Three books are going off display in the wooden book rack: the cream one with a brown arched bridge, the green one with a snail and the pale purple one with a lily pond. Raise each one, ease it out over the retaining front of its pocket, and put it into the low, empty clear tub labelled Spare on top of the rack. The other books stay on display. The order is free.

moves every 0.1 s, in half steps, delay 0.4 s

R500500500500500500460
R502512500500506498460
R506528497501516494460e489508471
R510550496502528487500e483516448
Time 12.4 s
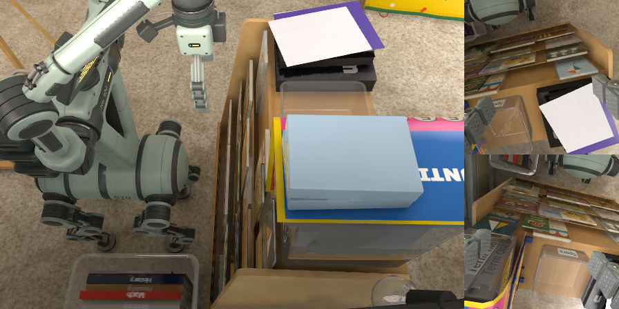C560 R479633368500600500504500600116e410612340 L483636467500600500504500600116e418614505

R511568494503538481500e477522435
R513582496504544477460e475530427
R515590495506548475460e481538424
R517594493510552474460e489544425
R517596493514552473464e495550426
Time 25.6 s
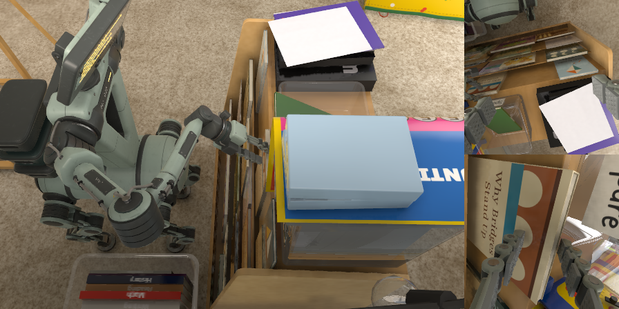C560 R512731386567574497574433497046e447658311 L483636467500600500504500600116e418615505

R488506500500500536500e511492514
R492506501500500536494e517500515
R496506501502500536500e519508517
R500506500502500532500
R500506500501500520500
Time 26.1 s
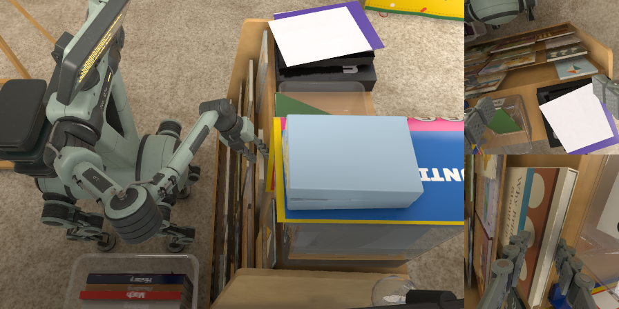C560 R508731386539592498592461497032e447655313 L483635467500600500504500600116e418614505

hold
hold
R500508500498500500473
hold
R500508500500500500500
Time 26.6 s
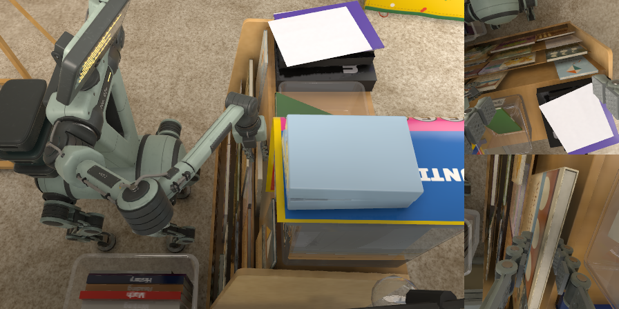C560 R507731386517598500598483496027e451657316 L483635467500600500504500600116e418615505

hold
hold
hold
hold
hold
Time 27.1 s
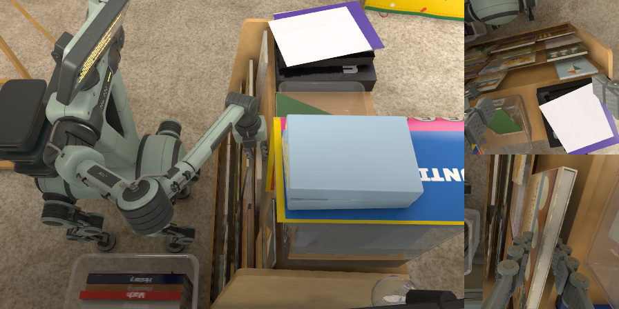C560 R507731386518598499598482496017e451657316 L482635467500600500504500600116e418615505

R502490502499500504500
R502468502500500510500
R503442504499500504500
R494426503
R478418502500500488500e468460491
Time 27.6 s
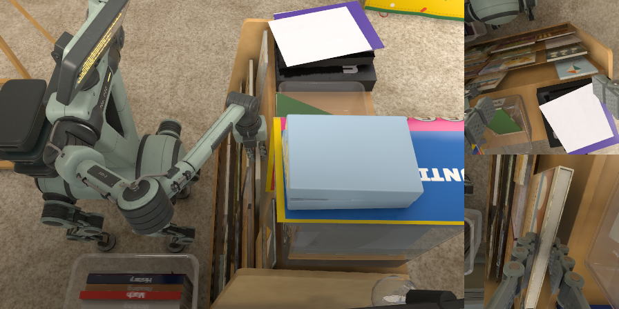C560 R507731386514599499599486496016e452657317 L483636467500600500504500600116e418615505

R464410500499500482500
R454406504499500482500
R450408507499500484500
R448410507499500482500
R444412508499500480500e447460489
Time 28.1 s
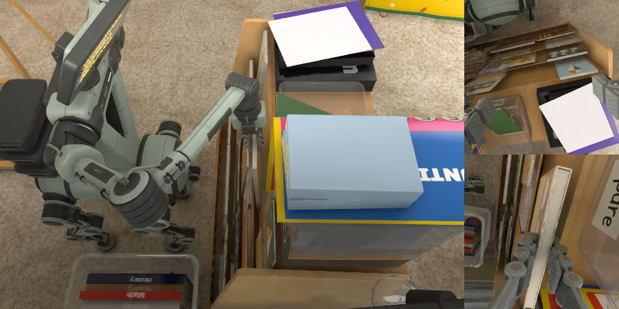C560 R502712387515599499599485497014e446649317 L483636467500600500504500600116e418614505

R443412510500500476500e443460489
R441414512500500474500e444464491
R442418516500500476500e449464499
R441420520499500480500e455464508
R440420529499500482500e460462517
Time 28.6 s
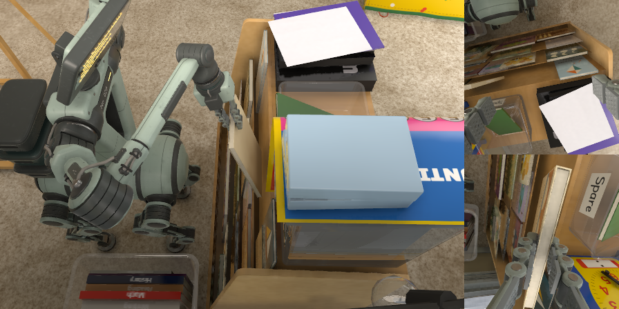C560 R488688389533594498594467497014e433639313 L483636467500600500504500600116e418614505

R441422535499500484500e463460523
R446420540501500482500e466460528
R450418539501500480500e485470529
R454416538501500480500
R462418537500498478500
